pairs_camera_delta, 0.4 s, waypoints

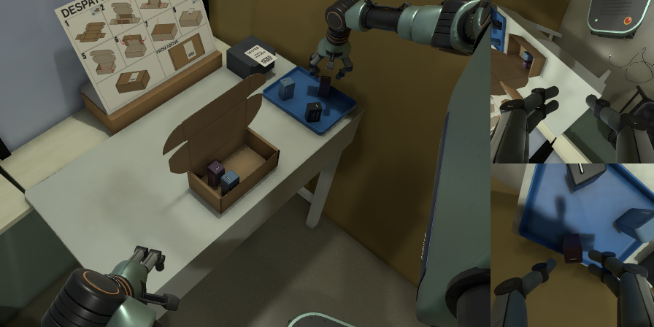R 248 -270 1261, 1 46 89, -98 -19 10, 47, tips 0 -33 145, 12 31 147, -12 31 146. L -165 202 714, 9 14 99, -22 97 -12, 40, tips 0 29 145, 12 -28 146, -12 -28 146. Base. Camera 926, 3 -60 -80

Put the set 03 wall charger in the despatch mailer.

R: position x=-4 y=+21 z=+25 rotation rx=+0.0 ry=-1.5 rz=-2.1 grip=-1 thumb thumb_x=+0 thumb_y=+0 thumb_z=+0 index index_x=+0 index_y=+0 index_z=+0 middle middle_x=+0 middle_y=+0 middle_z=+0 | L: position x=+0 y=+0 z=+0 grip=-1 thumb thumb_x=+0 thumb_y=+0 thumb_z=+0 index index_x=+0 index_y=+1 index_z=+0 middle middle_x=+0 middle_y=+1 middle_z=+0 | base forward=+0 left=+0 turn_left=+0.0
